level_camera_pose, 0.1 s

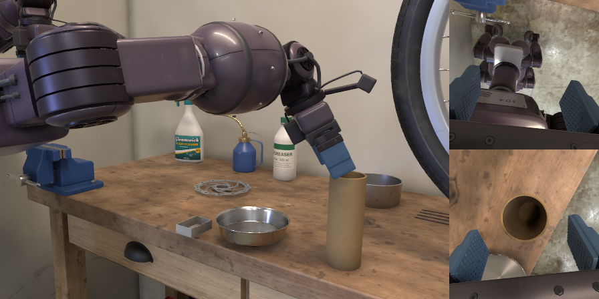R 184 151 695, 48 88 -2, -4 0 -100, 94. L -428 11 997, 0 100 0, 79 0 -61, 94. Camera 335, 0 19 98, 100 0 0
R546538424548588498496500400094 L393503499500600500579500439094

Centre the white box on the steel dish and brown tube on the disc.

R548541423
